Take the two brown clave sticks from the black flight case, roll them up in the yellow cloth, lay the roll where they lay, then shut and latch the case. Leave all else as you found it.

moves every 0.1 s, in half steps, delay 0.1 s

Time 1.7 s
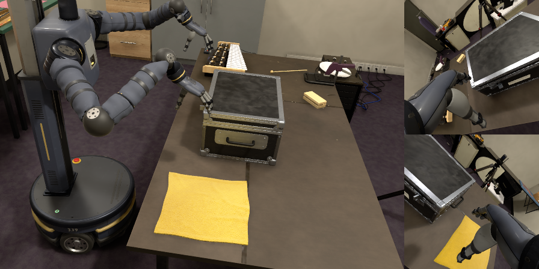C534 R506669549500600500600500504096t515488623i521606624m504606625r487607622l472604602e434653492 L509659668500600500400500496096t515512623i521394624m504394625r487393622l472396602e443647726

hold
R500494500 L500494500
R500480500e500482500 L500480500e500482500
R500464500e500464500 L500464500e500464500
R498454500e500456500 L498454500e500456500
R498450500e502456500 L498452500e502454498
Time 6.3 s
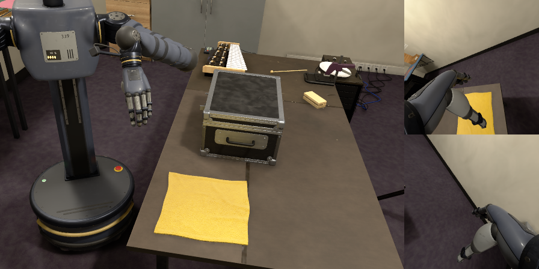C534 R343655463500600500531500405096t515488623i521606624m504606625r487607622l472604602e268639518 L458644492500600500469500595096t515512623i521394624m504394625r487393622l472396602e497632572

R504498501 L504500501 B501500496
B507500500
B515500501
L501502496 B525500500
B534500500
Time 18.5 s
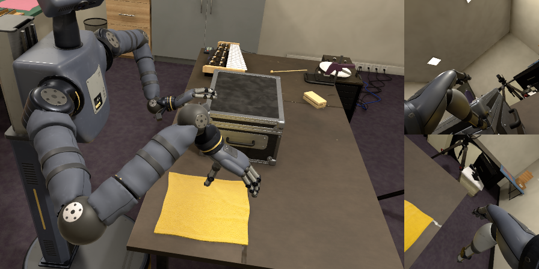C534 R532655428500600500600500493096t515488623i521606624m504606625r487607622l472604602e453639379 L522685577592538493462593503096t515515622i521394624m504394625r487393622l472396602e443642640

L506484499t500494502
L511468498500500502500
L512446498501500504500t500490503
L516428499501500506500t500487504
L521414497501500506500t500485504
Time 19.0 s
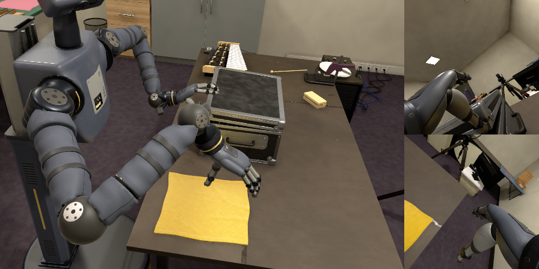C534 R532654428500600500600500493096t515488623i521606624m504606625r487607622l472604602e453639379 L524676577590542494458591503096t515519620i521394624m504394625r487393622l472396602e440635642

L527406496501500506500t500485505
L535406496501500508500t500484505
L541408494501500508500
L548410493501500508500t500484504
L554414494501500508500t500485504
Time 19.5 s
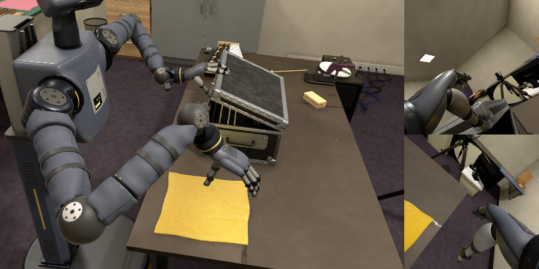C534 R532654428500600500600500493096t515488623i521606624m504606625r487607622l472604602e453639379 L531655576586550494450587504096t515516622i521394624m504394625r487393622l472396602e436626644

L560418493500500510500
L566422492502498512500
L570426491502498512500
L574430492502500512500t501488503
L580436491500500514500t501489503e570496481
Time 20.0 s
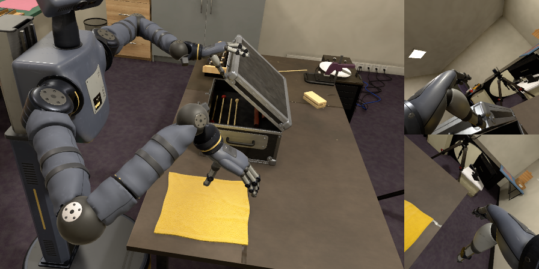C534 R532654428500600500600500493096t515488623i521606624m504606625r487607622l472604602e453639379 L548632574578563495437578505096t514513623i521394624m504394625r487393622l472396602e446626641

L585442489500500514500t501491502e580492470
L587448488502500514500e583492465
L591458488502500514500t502493502e581488460
L593464487502500514500t502493502
L597470487502500514500t502494501
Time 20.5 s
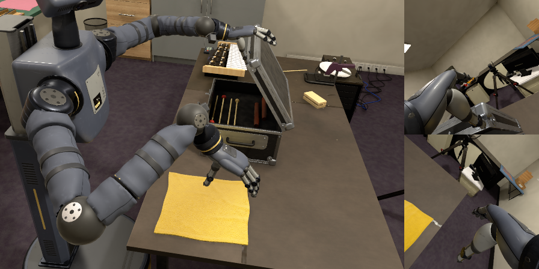C534 R531654428500600500600500493096t515488623i521606624m504606625r487607622l472604602e453639379 L567619571567574495426567505096t514514622i521394624m504394625r487393622l472396602e463623634

L599476488502500514500t502494501
L601484488500498514500
L602492486500498512500t502496501
L602498486501498508500t503497501e562480429
L600502486e554484430
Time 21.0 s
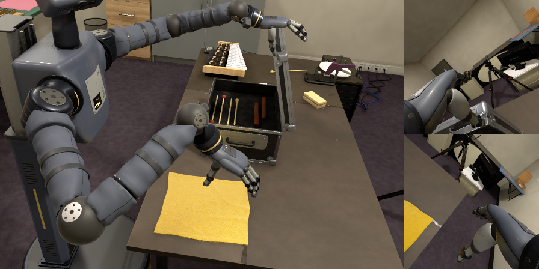C534 R531654428500600500600500493096t515488623i521606624m504606625r487607622l472604602e453639379 L594610567554584495416554506096t513509623i521394624m504394625r487393622l472396602e487615614

L595506487501500494500t504498501e545490434
L587510488500500490500t505500500
L579514490500498488500
L570514491500498486500t505505499
L560512491500498486500t505507499
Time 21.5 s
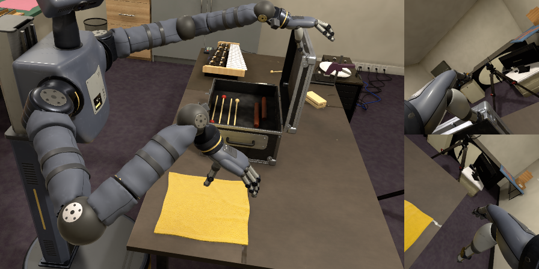C534 R532654428500600500600500493096t515488623i521606624m504606625r487607622l472604602e453639379 L615609565559580495420559506091t515500624i521394624m504394625r487393622l472396602e497612597

L542502492500498488500t505508499
L523488496499498492500
L506470501t500506500
R500498502 L483462505t497504500
L452470511499500504500t496504499
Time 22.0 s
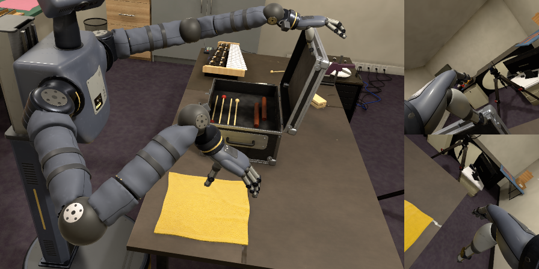C534 R532655428500600500600500493096t515488623i521606624m504606625r487607622l472604602e454639379 L620604564564577496423564505096t518510624i521394624m504394625r487393622l472396602e499610592

L429490523500500510500e466498576
L427516541500500512500
L430538556500500514500
R498502500 L437552563500500514500
L443554566502498514500
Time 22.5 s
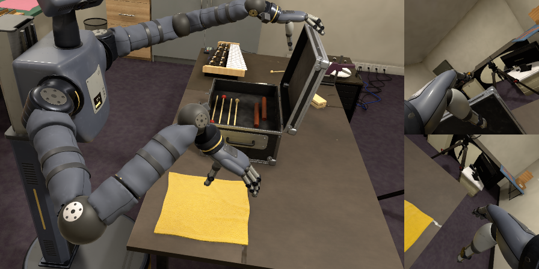C534 R532655428500600500600500493096t515488623i521606624m504606625r487607622l472604602e453638379 L601609575556583496417556505096t515512623i521394624m504394625r487393622l472396602e488614613

L442556570501498516500
L440554569499498516500
L440552569500498514500
L442552570500500514500e439510551
L442554570500500514500e436506548
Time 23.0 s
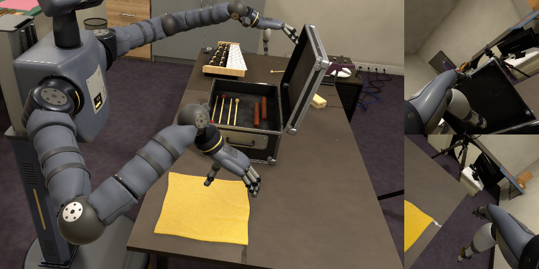C534 R532655428500600500600500493096t515488623i521606624m504606625r487607622l472604602e453638379 L586622592546589498411546504096t515512623i521394624m504394625r487393622l472396602e476618625

L443554568500498514500
L443552568500498514500
L442552570502498514500
L442552570502498514500
L443552568500498514500
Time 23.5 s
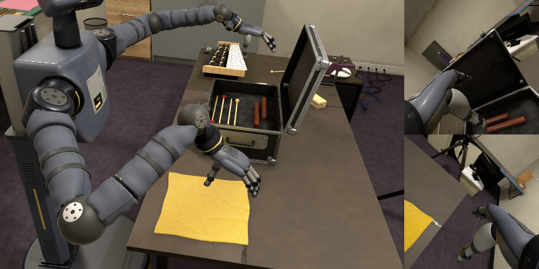C534 R532655428500600500600500493096t515488623i521606624m504606625r487607622l472604602e453638379 L570637611534594499406534502096t515512623i521394624m504394625r487393622l472396602e458621637

L442552570500498514500
L442554570500498512500
L445552568500498512500
L445550564500500514500
L452544557500500512500
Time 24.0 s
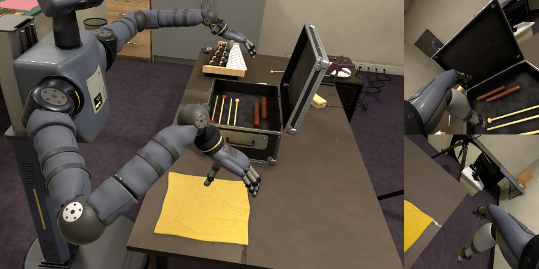C534 R532655428500600500600500493096t515488623i521606624m504606625r487607622l472604602e453638379 L552654632521598499402521501096t515512623i521394624m504394625r487393622l472396602e439621643

L465532543501498508500
L482516521
hold
hold
hold
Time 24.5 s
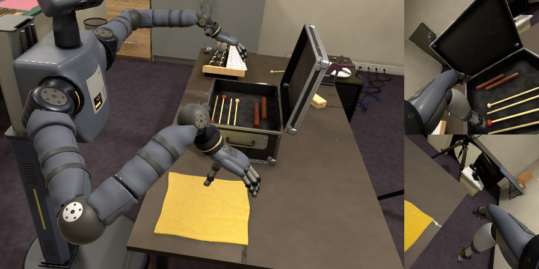C534 R532655428500600500600500493096t515488623i521606624m504606625r487607622l472604602e453638379 L547658638518598500402518500096t515512623i521394624m504394625r487393622l472396602e435621644

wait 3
Lr500502501
Li501500500m501500500r500525500l501510505
Li502500500m502500500r501555484l504540505
Li502500500r502558458l507562483
Lr502535448l506550456
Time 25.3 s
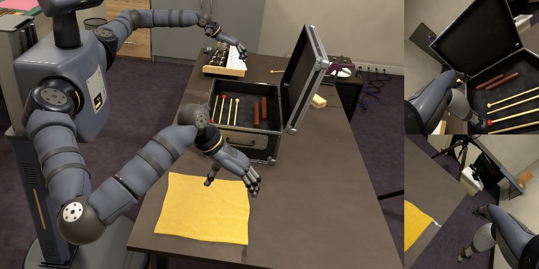C534 R532655428500600500600500493096t515488623i521606624m504606625r487607622l472604602e453638379 L547658638518598500402518500096t515512623i523395624m505394625r488438613l475426609e435621644

Lr501511464l503522457
Lr501501485l500501476
Ll500499494
Ll501500498
Lr500500499l501500498
